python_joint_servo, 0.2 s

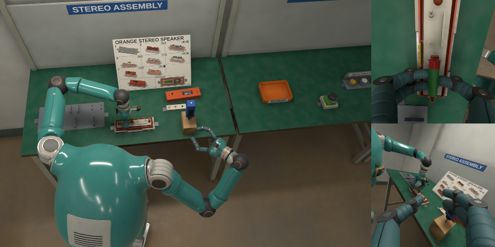R joints 14 40 75 122 137 -93 31, 291 -374 245, 48 87 -7, 80 -41 43, 35, tips 0 -26 145, 12 25 146, -12 25 146. L joints 119 44 -79 113 -86 85 -69, 414 4 44, 0 0 -100, -96 -28 0, 13, tips 0 16 129, 12 -14 130, -12 -14 130. Torso joints 349. Base. Camera -468 -360 1591, 51 3 -86, 14 -99 5
right.servo_j([0.250, 0.704, 1.312, 2.132, 2.390, -1.631, 0.536])
right.gripper.move(0.035)
right.move_thumb(0.000, -0.026, 0.145)
right.move_index(0.012, 0.025, 0.146)
right.move_middle(-0.012, 0.025, 0.146)
left.servo_j([2.084, 0.767, -1.372, 1.966, -1.496, 1.492, -1.203])
left.gripper.move(0.013)
left.move_thumb(0.000, 0.016, 0.129)
left.move_index(0.012, -0.014, 0.130)
left.move_middle(-0.012, -0.014, 0.130)
torso.move(0.349)
base.move(0.000, 0.000, 0.000)

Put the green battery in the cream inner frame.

right.move_thumb(0.000, -0.026, 0.146)
right.move_index(0.012, 0.026, 0.147)
right.move_middle(-0.012, 0.026, 0.147)
left.servo_j([2.079, 0.765, -1.376, 1.965, -1.502, 1.488, -1.200])
left.gripper.move(0.000)
left.move_thumb(0.000, 0.013, 0.127)
left.move_index(0.012, -0.011, 0.129)
left.move_middle(-0.012, -0.011, 0.129)
